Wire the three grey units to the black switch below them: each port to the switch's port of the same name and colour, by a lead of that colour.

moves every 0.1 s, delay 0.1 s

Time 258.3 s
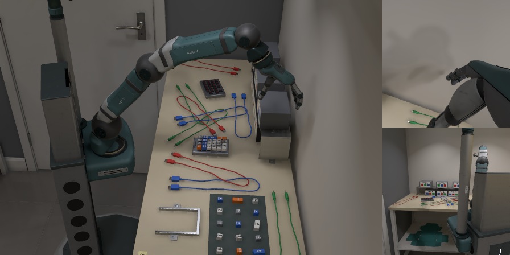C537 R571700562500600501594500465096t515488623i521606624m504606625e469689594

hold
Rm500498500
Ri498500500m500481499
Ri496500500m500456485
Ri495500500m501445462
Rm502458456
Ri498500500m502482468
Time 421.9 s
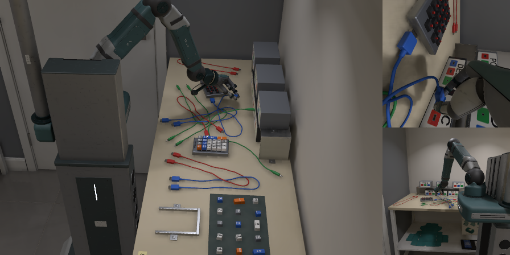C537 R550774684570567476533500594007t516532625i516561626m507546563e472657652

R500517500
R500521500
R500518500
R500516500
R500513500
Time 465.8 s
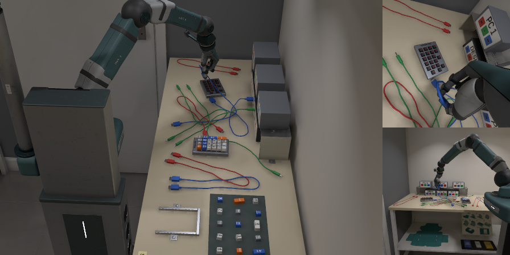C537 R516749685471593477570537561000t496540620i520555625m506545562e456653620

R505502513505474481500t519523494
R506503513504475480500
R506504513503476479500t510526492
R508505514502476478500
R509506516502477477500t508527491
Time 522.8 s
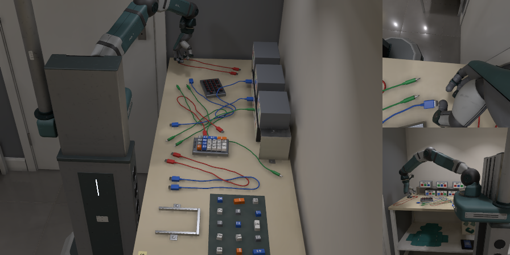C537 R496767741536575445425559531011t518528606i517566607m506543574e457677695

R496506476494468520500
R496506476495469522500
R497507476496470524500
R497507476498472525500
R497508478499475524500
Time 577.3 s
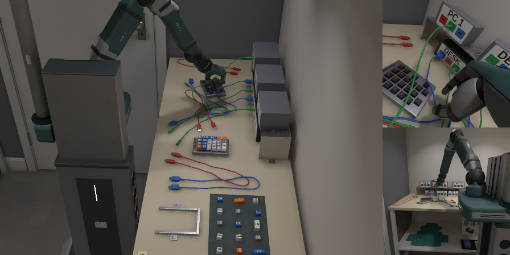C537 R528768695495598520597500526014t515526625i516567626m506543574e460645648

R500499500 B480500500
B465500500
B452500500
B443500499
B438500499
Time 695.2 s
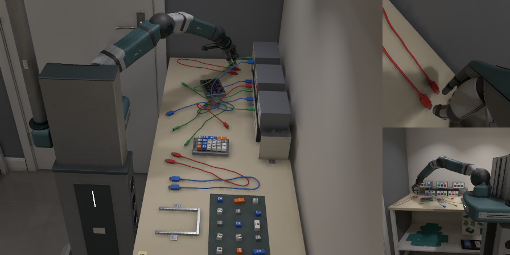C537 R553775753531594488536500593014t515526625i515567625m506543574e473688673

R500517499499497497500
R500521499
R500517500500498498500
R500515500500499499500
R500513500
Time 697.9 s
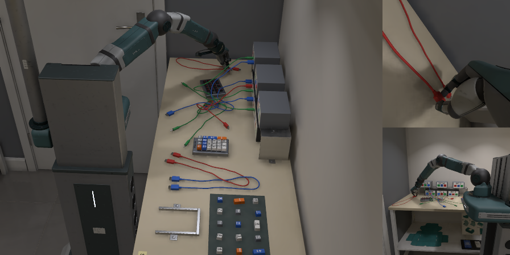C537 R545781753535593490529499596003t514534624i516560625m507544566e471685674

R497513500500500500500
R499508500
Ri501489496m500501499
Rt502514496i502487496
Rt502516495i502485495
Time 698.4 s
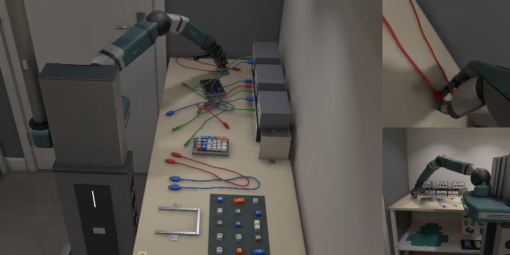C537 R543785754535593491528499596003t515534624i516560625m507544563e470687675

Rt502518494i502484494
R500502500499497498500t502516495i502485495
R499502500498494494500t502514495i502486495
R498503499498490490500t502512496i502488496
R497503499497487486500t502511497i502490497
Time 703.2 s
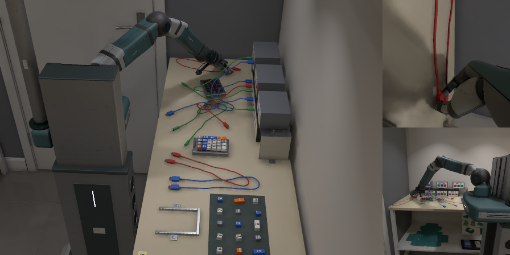C537 R548785756568573501499499600004t515533625i516560625m507544565e470688676

R498502499500494490500i501495499
R497502499500492486500
R498502499500494489500
R499501500500497494500
hold
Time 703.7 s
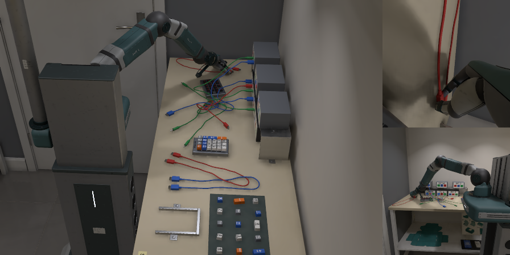C537 R548785756577563506492500600004t514533625i516561626m507544567e470688676

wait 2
Rt501508498i501492498
R500499500t502511497i502489497m500500498
R499494500i502489496m500500497
R498488500t502512496i502488496
R496481500m500500498
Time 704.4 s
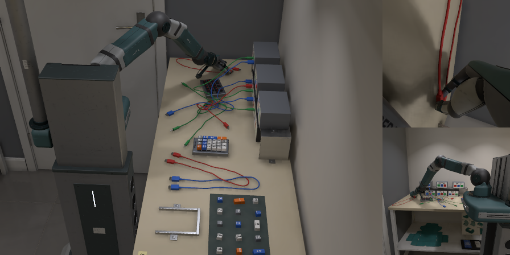C537 R548785756578563506492500600003t515534625i516560626m507544566e470688676

R495477500500499499500
R495479500
R497484500
R499491500
Rm499501499
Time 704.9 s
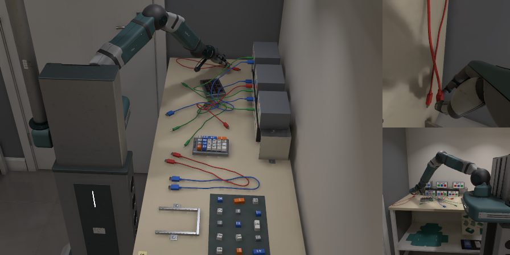C537 R545775756578562507490500600003t515534624i516560625m507544564e467679674

R500499500
hold
R499498500
R495491500500500500500
R490482499500499500500
R484470498500499500500
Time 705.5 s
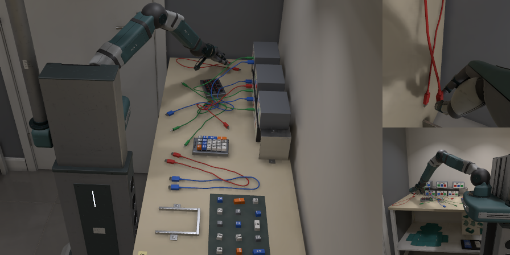C537 R544772756578562508490500599004t515534624i516560625m506545563e466676673

R480462497500498500500
R476457494500498500500
R474456490500498500500t502513497i501488496
R474457487500498500500t502515496i502485495
R476461487t502518494i502483493
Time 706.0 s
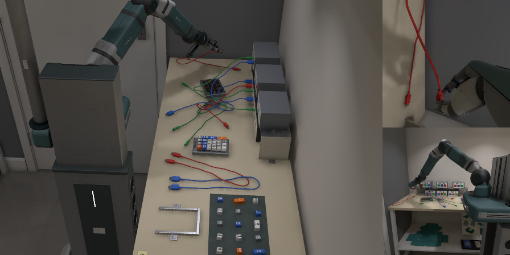C537 R534754754578562511487500599004t515534624i516560625m506545563e458661667

R480469489499499501500t503520493i503481493
R485478492499499501500t503522491i504479491
R493488495t503520493i504481493
R498496498500500500500t502512496i500487495
Rt504509497
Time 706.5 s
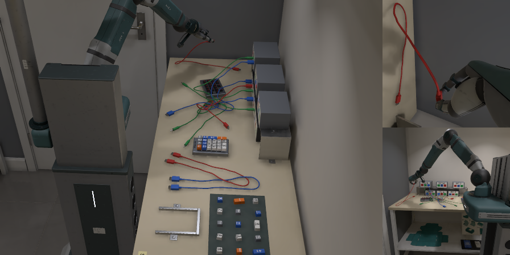C537 R525740749577563512484500599002t513536624i522559626m506545563e450649659

Rt505510497i498488495
Ri500489496
hold
hold
B495500500
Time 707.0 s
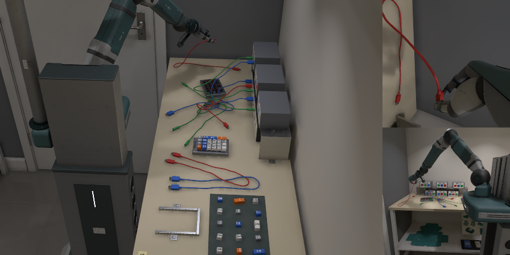C537 R525740749577562512484500599004t516533625i516559625m506545563e450649659

B485500500
B472500500
B460500500
B449500501
B441500501
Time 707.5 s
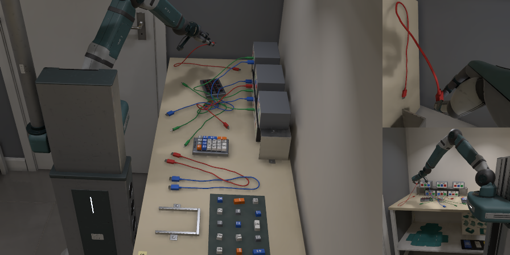C537 R524740739577563512484500599004t516533625i516559625m506545563e449649649

Rt500513496 B436500500
B433500500
B432500500
B434500500
B440500500
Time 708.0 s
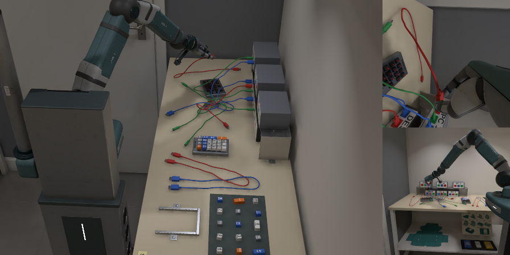C537 R522740706577562512484500599004t515534625i516559625m506545563e447649616

B447500500
B456500500
B467500500
B480500500
hold
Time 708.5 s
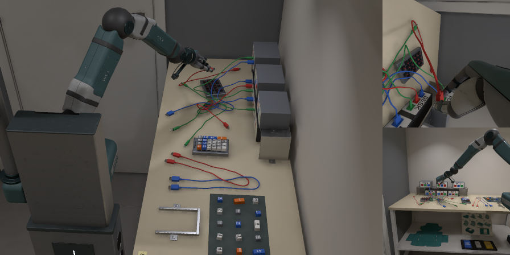C537 R521740679577562512484500599004t515534625i516559625m506545563e445649589

hold
hold
hold
hold
hold
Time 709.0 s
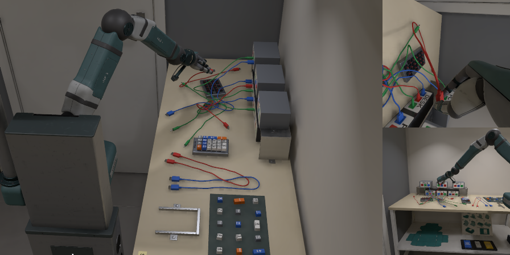C537 R521740679577562512484500599004t515534625i516559625m506545563e446649589

hold
hold
R507505499500501500500
R514511500500502501500
R523518500501504501500
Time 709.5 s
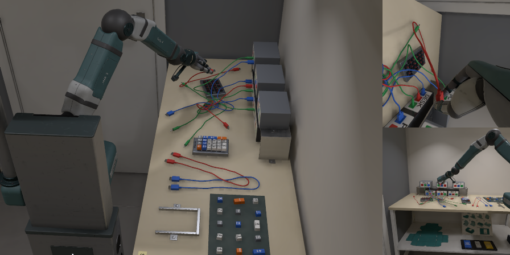C537 R521740679577562512485500599004t515534625i516559625m506545563e446650589

R529522499501505501500
R534526498501505501500
R536529498501505501500
R534533499502505501500t500515496i502487496
R532535499502505501500t501517495i503485495
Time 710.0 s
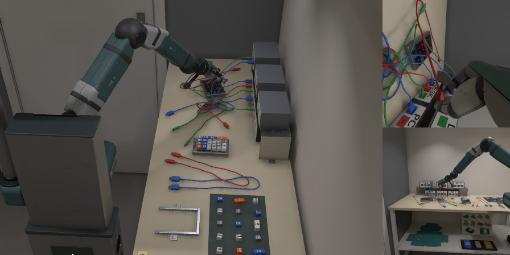C537 R538754678577564506494498600004t515534625i516559625m506545563e458663596

R529538499502504501500t501519493i503482493
R526539499501504501500t502520493i503479492
R525537499501504501500t503522491i504477490
R524532499501503500500t504523491i505476490
R521525499501502500500
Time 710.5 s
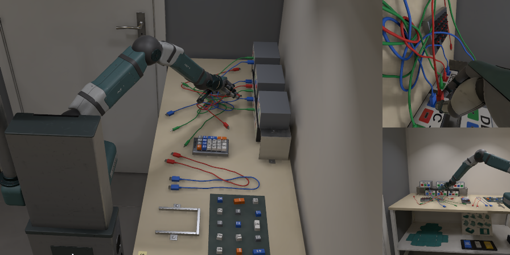C537 R551771677575566502501496600003t514535624i515560625m506545563e467678600

R515517500500502500500
R508508500t502517494i503482493
R503503500t501510497i502488496
R500500500
hold
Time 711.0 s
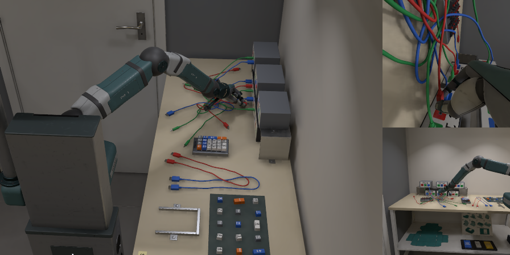C537 R558779677575566500504496600003t514535624i516560625m506545563e471687601

hold
hold
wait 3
R503499499502501499500
R507500499503502498500
R509500498504502498500
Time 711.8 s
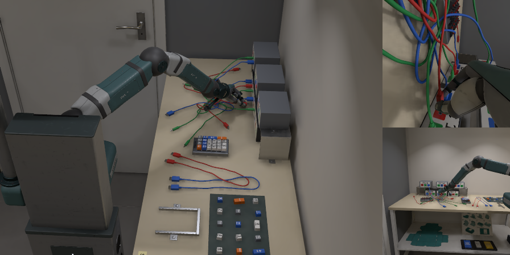C537 R559779677576565500505494600004t514534625i516560625m506545563e471688601

R509500498504502498500
R506500499
hold
hold
hold
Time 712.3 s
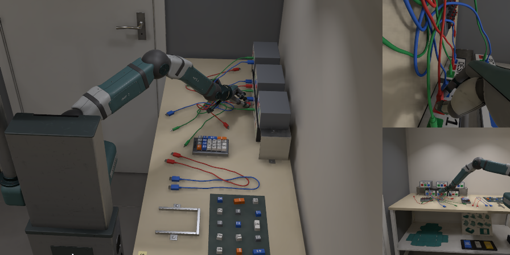C537 R562779676577563501507490599004t514534625i516560625m506545563e472690600

hold
hold
R502499500
R504499500
R504500500
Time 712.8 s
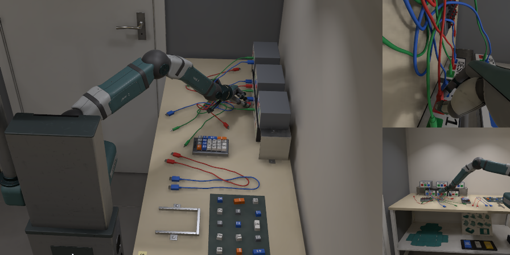C537 R563779676577563501507490599004t514534625i516560625m506545563e472690600

R504501500
R503500500500500500500
R503500499t502513496i502487496
Rt502515495i503485495
Rt501517494i503483493
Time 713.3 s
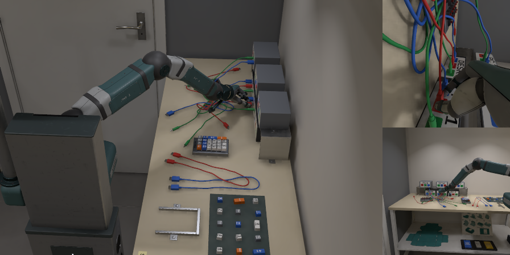C537 R564779676577563501507490599003t515535624i516560626m506545563e473691600

Rt501519493i503480492
Rt501521492i503478491
Rt502523491i504476490
Rt503527489i505473488
Rt504532485i506468483
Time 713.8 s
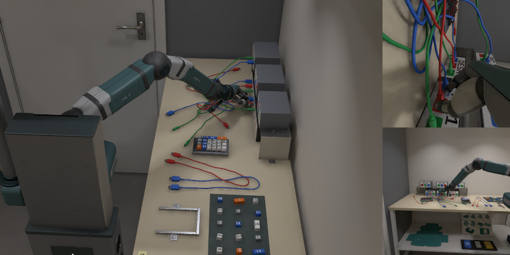C537 R564779676577563501507490599002t515535624i518559625m506545563e473691600

Rt505533484i504467482
R503500499
R504500498500501500500
R505500497
R506501497
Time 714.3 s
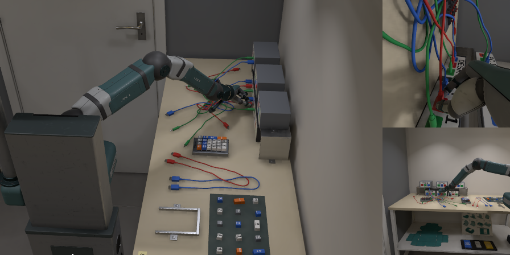C537 R564779676577563501507490599002t513536624i516559625m506545563e473691600

R506501497
hold
hold
hold
hold
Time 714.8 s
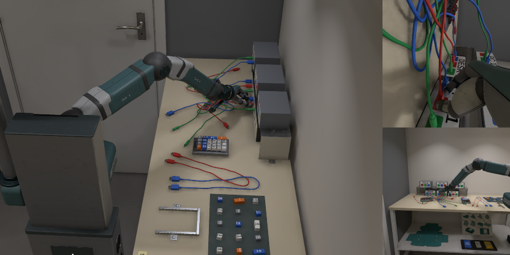C537 R565779676577563500508490599002t513536624i516559625m506545563e473691600

hold
hold
Rt507532485
hold
hold
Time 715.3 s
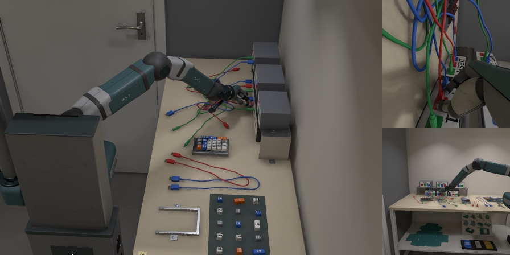C537 R565779676577563500508490599002t514536624i516559625m506545563e473691600

hold
hold
hold
hold
hold
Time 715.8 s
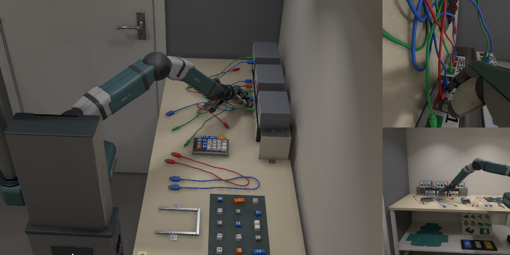C537 R565779676577563500508490599002t514536624i516559625m506545563e473691600

hold
hold
hold
hold
hold
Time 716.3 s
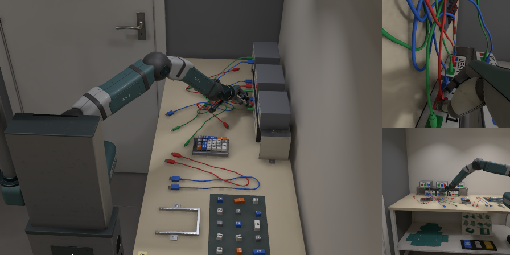C537 R565779676577563500508490599002t514536624i516559625m506545563e473691600

R506500497
R508501496500501500500t508538480i508462478
R509501496t508539478i508461476
R510501496t508540478
R508501496500501500500i508461476
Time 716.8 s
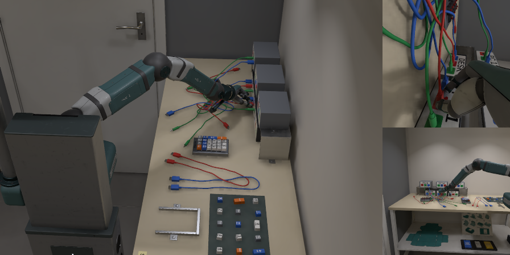C537 R566779676577563500508490599001t514536624i516559625m506545563e473692600

hold
R506501496
hold
Rt505530486i505468484
R503501498t502511496i502488496
R500500500500500500500t500499500i500501500
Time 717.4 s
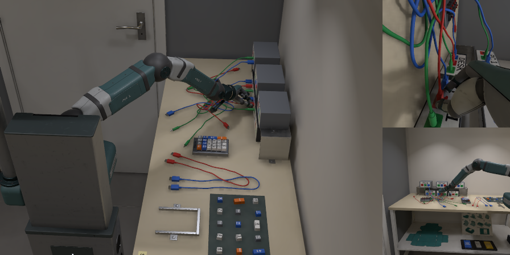C537 R566779676577563500508490599001t515536624i517560625m506545563e474692600

R500500501t500497500i499503500
Rt500495500i499504500
Rt500491500i499506499m500498504
R499500500500500500500t500493500m500499504
R499500501i499502500m500499507
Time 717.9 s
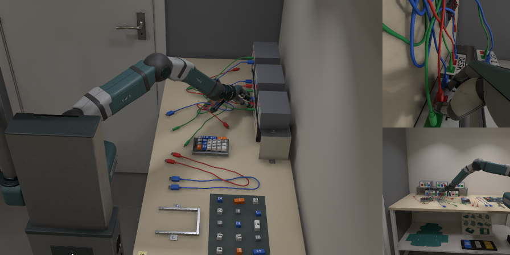C537 R566779676577564500508490599009t515531624i516565626m506545564e474692600

R499500501t500499500i499499500m500500503
Rm500498504
Rm500499504
R499500499i500499500
R494500499
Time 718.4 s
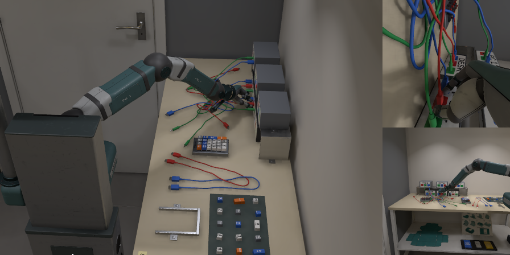C537 R566779676577564500508490599013t514526624i515567625m506542572e473692600

R487500500500499500500m500501502
R483500501500498500500
R483501501
R489501501500499500500
hold
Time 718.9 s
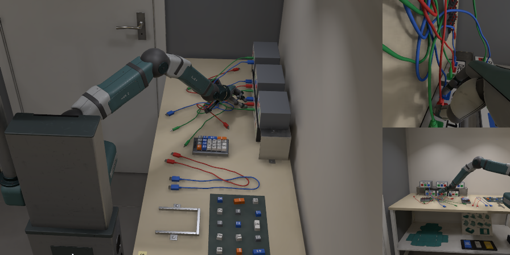C537 R559779677577564502506490599013t514526624i515567625m506543574e471688601

hold
hold
Rt501504500i500496500
R501500500
Ri500495500
Rt500503500i500495500
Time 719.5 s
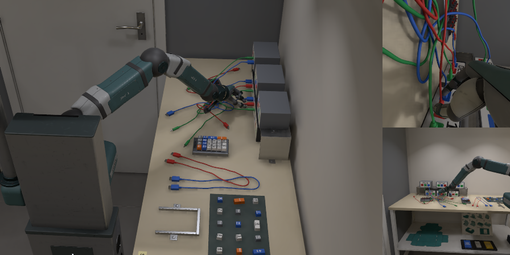C537 R559780677577564502505490599009t515530624i515564625m506543574e471688601

R503500500t500503500i500495500
R506500499500501500500i501495500
R507500499t500503500i501496500
R507500499t500503500
R507499498500501500500t500503500i500498500
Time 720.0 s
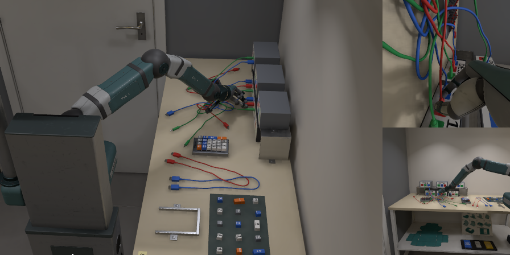C537 R561780677577564502506490599002t515533624i516557626m506543574e472689601

R507500497t500499500
R509500497t500505499i500493498m500500499
R511500497t500505498m500500498
R512499496500501500500
R514499495m500500498
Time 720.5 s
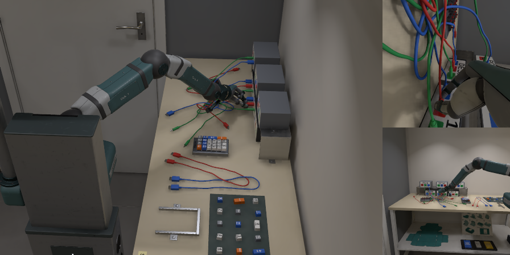C537 R561780677577564501506490599001t516534624i516556626m506543573e472690601

R514499494
R511500495501501499500
Rt499506499i502487496m500500499
R501501497i503485495
R502501497t500505499i502488496
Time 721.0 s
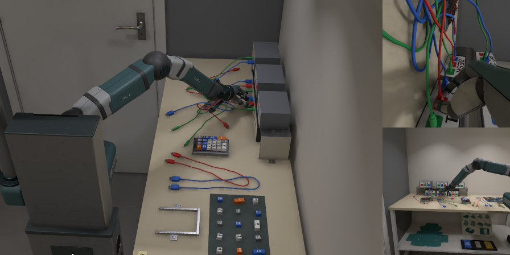C537 R564779676577563501508490599002t516535624i515561627m506544571e473691600

R501500498t500502499i500496499
R500499499t500499499i499501500m500500501
R500499500t500497500i499503500
R500500500500500500500t500495500i499505500
Rt500492501i500508499m500500501
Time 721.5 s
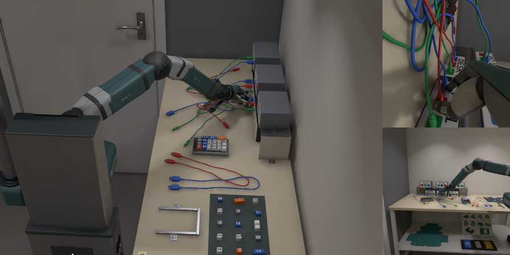C537 R564779676577563501508490599006t516533624i515563627m506544572e473691600

Rt500495501i500505499m500500502
Ri500501499
Rt499500500
Rm500500501
R501499499i500499500
hold
